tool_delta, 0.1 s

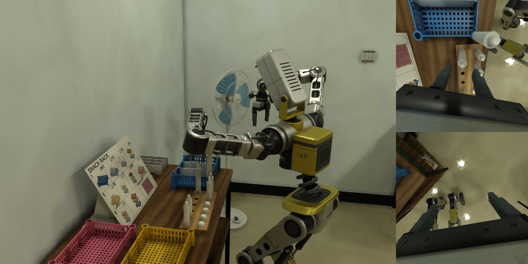R 346 623 2051, 0 100 0, 67 0 74, 110. L -6 670 1624, 1 100 0, 91 -1 -42, 46. Base. Camera 867, 0 32 95, 100 1 0

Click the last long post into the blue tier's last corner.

R500500500 L500500503500500500500 B500500500
